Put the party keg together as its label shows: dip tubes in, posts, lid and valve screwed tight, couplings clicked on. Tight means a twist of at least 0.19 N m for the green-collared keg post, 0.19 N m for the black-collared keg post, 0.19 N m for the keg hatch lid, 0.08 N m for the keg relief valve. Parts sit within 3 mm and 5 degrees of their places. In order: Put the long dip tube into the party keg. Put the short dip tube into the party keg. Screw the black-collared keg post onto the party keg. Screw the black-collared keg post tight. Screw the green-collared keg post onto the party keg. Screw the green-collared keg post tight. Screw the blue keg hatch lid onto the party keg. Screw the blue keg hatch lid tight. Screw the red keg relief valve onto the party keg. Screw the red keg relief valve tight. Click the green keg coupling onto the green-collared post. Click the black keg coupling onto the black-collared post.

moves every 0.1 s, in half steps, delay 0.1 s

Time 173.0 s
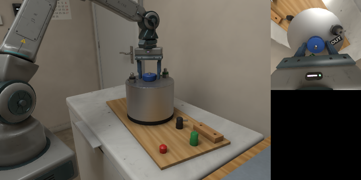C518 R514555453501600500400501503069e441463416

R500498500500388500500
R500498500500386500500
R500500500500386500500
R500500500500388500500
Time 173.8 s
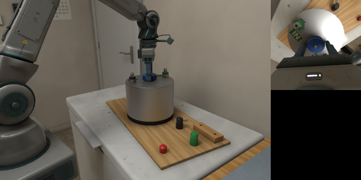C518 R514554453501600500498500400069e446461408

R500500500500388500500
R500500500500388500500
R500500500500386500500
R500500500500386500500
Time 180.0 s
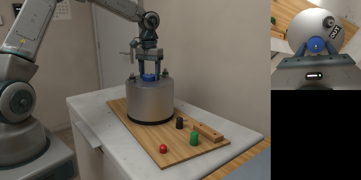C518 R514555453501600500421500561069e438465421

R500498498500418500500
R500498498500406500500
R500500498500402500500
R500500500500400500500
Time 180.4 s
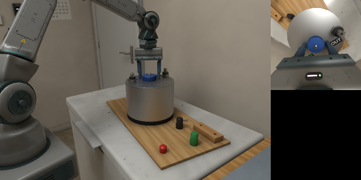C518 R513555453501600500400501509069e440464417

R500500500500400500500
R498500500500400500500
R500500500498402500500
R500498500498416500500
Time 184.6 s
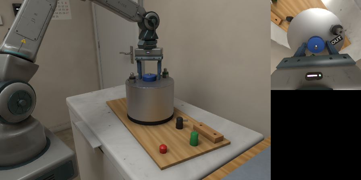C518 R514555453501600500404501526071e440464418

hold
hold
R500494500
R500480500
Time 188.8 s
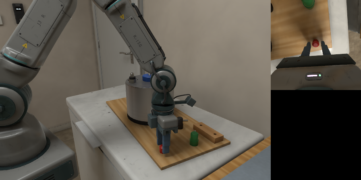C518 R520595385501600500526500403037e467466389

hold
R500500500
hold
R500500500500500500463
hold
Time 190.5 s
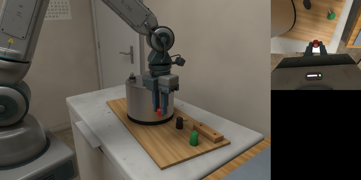C518 R519566397501600500571499429023e449456385

R494426576500414500500
R494426576500414500500
R493426574500414500500
R493430574500414500500
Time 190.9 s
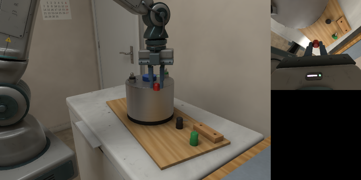C518 R517547416501600500600499494023e442453385

R494440576500412500500
R494458578500408500500
R494472580500406500500
R494478580500406500500
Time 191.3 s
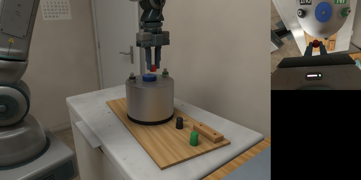C518 R516537432501600500581499558023e443454388

R494482580500408500500
R494490580500410500500
R495508570500418500500
R494534552502440500500
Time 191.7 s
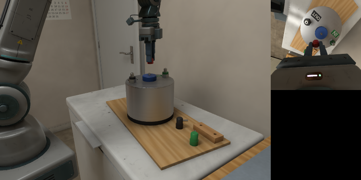C518 R515535447501600500535500594023e447456392

R497546531502462500500
R498540512500482500500
R501526504
R500512500
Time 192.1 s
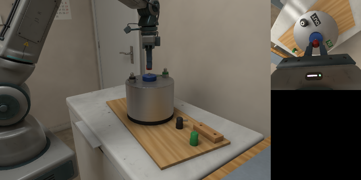C518 R514544453501600500511500599023e452459395

hold
hold
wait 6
R500502500
R500508500
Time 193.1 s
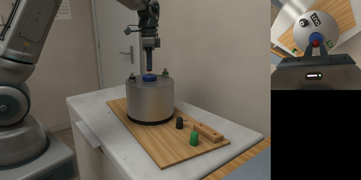C518 R514544453501600500511500599023e452459395

R500514500
R500518500
R500516500
R500512500
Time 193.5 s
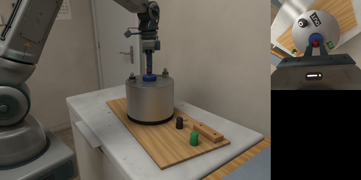C518 R514547453501600500511500599023e453460396

R498508500
R498508500
hold
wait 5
R498506498500530500500
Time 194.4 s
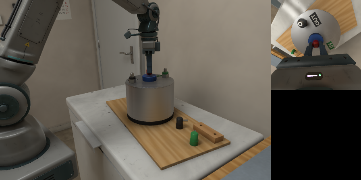C518 R514548453501600500512500599023e453460396

R498506498500562500500
R498506498500588500500
R498506498500600502500
R498506500500582502500
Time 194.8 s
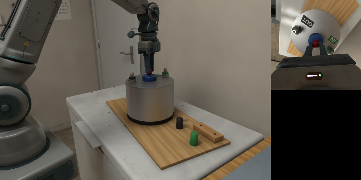C518 R514548453501600500557499582023e452460397

R498506500500556500500
R498506500500542500500
R500506500500538500500
R500506500500538500500
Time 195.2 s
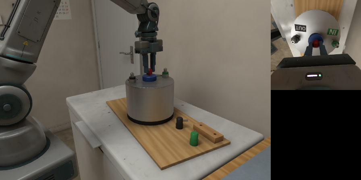C518 R514548453501600500587499550023e450460399

R500506500500544500500
R498506500500570500500
R498506500500598500500
R498506500502612500500
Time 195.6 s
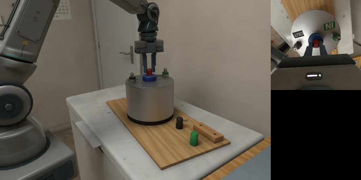C518 R514548453501600500599499512023e449460401

R500506500502616500500
R500506502500616500500
R500506502500614500500
R500506502500614500500
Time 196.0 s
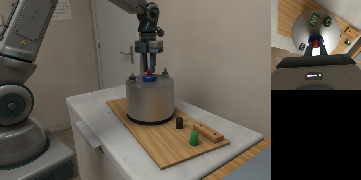C518 R513548453501600500575499434023e447460404

R500506500500610500500
R502506500500584500500
R502506500500556500500
R502506500500542500500
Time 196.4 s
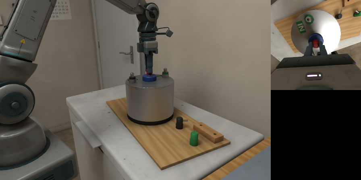C518 R513548453501600500516500401023e444460406

R502506500500540500500
R502506500500540500500
R502506500500544500500
R502506500502570500500
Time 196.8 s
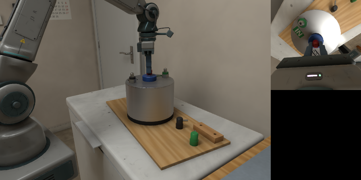C518 R513548453501600500487500401023e443460408

R502506500502598500500
R502506500502612500500
R502506500502610500500
R502506500500584500500
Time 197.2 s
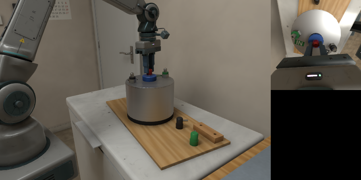C518 R513548453501600500426501433023e441461411

R502506498500556500500
R502506498502542500500
R502506498500538500500
R502506498500538500500
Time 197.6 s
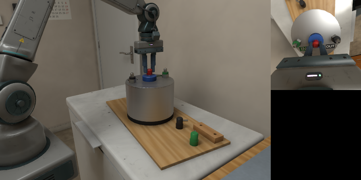C518 R513548454501600500404501472023e440462414

R502506498500544500500e490506516
R502506498500570500500
R502506498500598500500
R502506498500612500500
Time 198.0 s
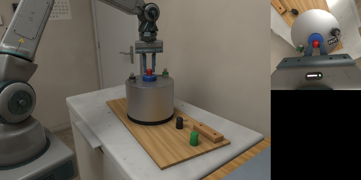C518 R514548454501600501401500511023e438463416

R502506498500608500500
R502506498498568500500
R502506498498526500500
hold
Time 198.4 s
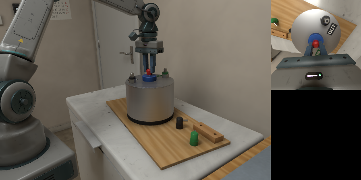C518 R514548454501600500425500566023e436465421

hold
R500500500500500500500
hold
hold
hold
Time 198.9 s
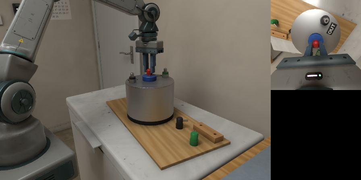C518 R514548454500600501426500567023e436465421

R502500500500500500511
R502502500
R500504498500500498500
R500504498
R500502498
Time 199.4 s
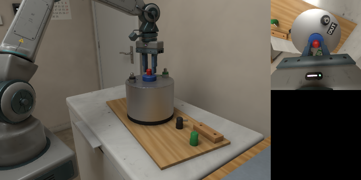C518 R514549453501600501426500567034e435465421

R500500500500476500500
R500498500500444500500
R500496500500416500500
R500498500500396500500
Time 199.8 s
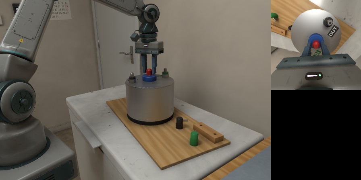C518 R514548453501600501410501544034e437463418

R500498500500386500500
R500496500500382500500
R500498500500382500500
R500500500500384500500
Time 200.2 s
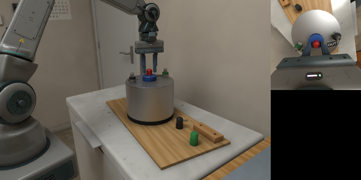C518 R514548453501600501408501462034e440462413

R498500500500384500500
R498500500500382500500
R500500500500382500500
R500500498500384500500
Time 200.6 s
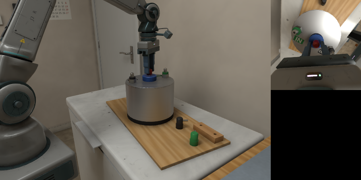C518 R514548453501600501470501405034e443461408

R500500498500384500500
R500500500500384500500
R500500502500384500500
R500500500500382498500
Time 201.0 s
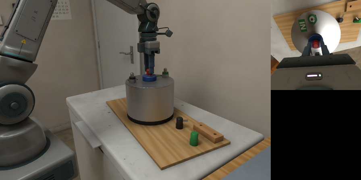C518 R514548453501600501543500410034e446460405

R500500500500382498500
R500500500500384500500
R500500500500384500500
R500500500500384500500
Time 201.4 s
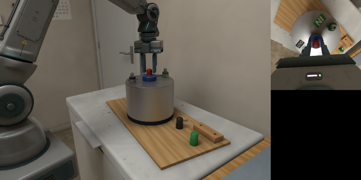C518 R514548453501600500597499475034e448460402

R500500500500384500500
R500500500500382500500
R500500500500382500500
R500500498500384500500
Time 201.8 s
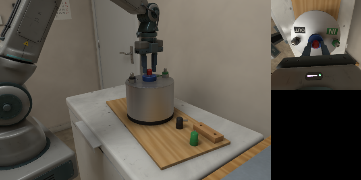C518 R514548453501600501581499558034e451460398

R500500500500384500500e509500491
R500500500500386500500
R500500500500422498500
R502500498500468498500
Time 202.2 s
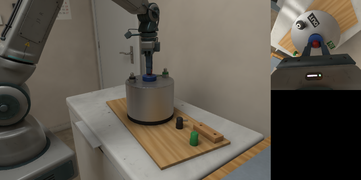C518 R514548453501600500509500600034e453460396

R500500500500494500500
hold
R500500500500502500466
hold
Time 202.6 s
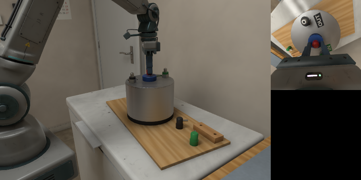C518 R514548453501600500495500600034e454460395

hold
hold
hold
R500500500500524500500
R500500500500556500500
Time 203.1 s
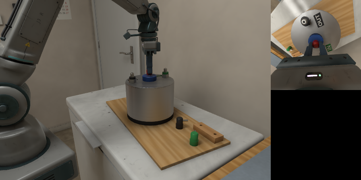C518 R514548453501600500497500600023e454460395

R500500500500586500500
R500500500500604500500
R500500500500614500500
R500500500500618500500
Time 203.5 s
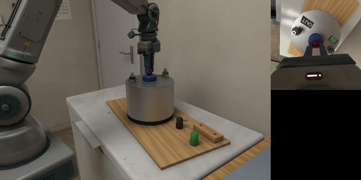C518 R514548453501600500560499580022e452460398

R500500502500618500500
R500500502500616500500
R500500502502616500500
R500500502502616500500
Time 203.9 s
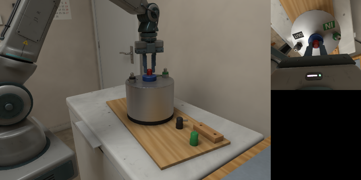C518 R514548453501600500600499506022e449460401

R500500502500592500500
R500500502500560500500
R500500502500542500500
R500500502500538500500
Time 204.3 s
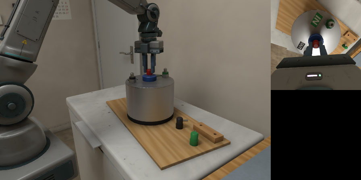C518 R514548453501600500586499449022e447460403

R500500502502538500500
R502500502502540500500
R502500502500564500500
R502500502500594500500
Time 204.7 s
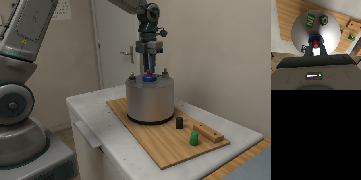C518 R514548453500600500559500419022e446460405

R502500500500586498500
R502500500500560498500
R502500500502544500500
R502500500500540500500
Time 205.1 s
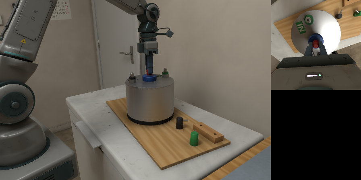C518 R514548453501600500516500401022e445460407

R502500500500538500500
R502500500500540500500
R502500500500564500500
R502500500500592500500
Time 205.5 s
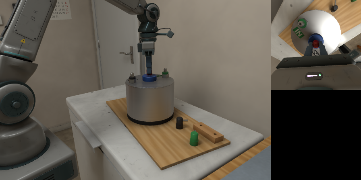C518 R514548453500600500476500403022e443460409

R502500500500586498500
R502500500500560498500
R502500500500544500500
R502500500500540500500
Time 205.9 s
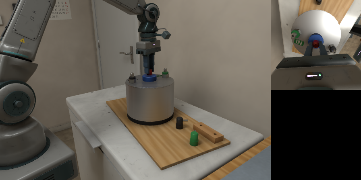C518 R514548453501600500435501424022e442461411

R502500500500538500500
R502500500500540500500
R502500500500564498500
R502500500500596498500
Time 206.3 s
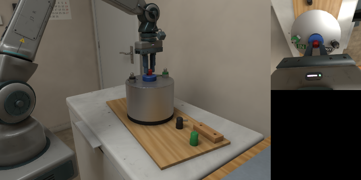C518 R514548453501600500410501456022e440461413

R502500500500612500500e482510525
R502500500500616500500
R502500500500618498500
R502500500500614500500
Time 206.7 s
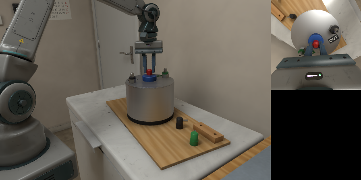C518 R514548453501600500404500528022e438463417

R502500500500578500500
R502498500500532498500
hold
hold
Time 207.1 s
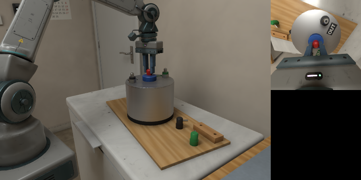C518 R514548453501600500427501568022e436465421

R502498500500500500512
hold
hold
hold
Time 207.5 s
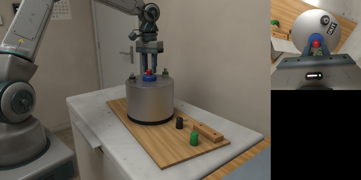C518 R514548453501600500427500568034e436465421

R498500500500496500500
R498500500500474500500
R500502498500444500500
R500502498500416500500
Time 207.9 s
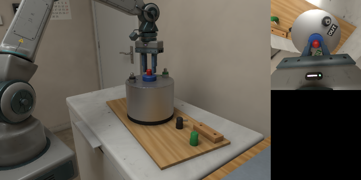C518 R514548453501600500418501558034e436464420

R500500500500396500500
R498500502500386500500
R500500500500382500500
R500500500500382500500
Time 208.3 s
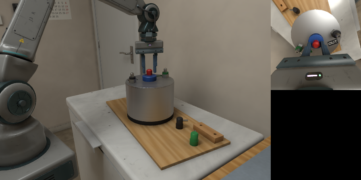C518 R514548453501600500404501473034e440462414

R500498500500384500500
R498498500500384500500
R500500500500384500500
R500500500500382500500
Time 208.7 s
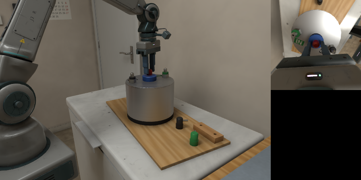C518 R513548453501600500449501414034e442461410

R500500500500382500500
R500500500500384500500
R500500500500384500500
R500500500500384500500
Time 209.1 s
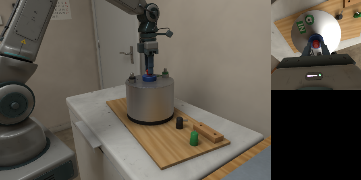C518 R514548453501600501543500410034e445460405

R500500500498384500500
R500500500498382500500
R500500500500382500500
R500500498500384500500
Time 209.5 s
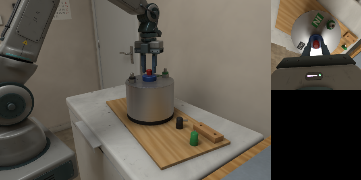C518 R514548453501600500593499464034e448460403

R500500498500384500500
R500500500500384500500
R500500500500382500500e509500491
R500500500500382500500
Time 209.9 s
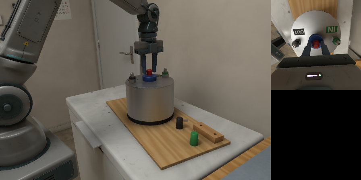C518 R514548453501600500582499557034e451460399

R500500500500384500500
R500500500500384500500
R500500500500386500500
R500500500500422500500
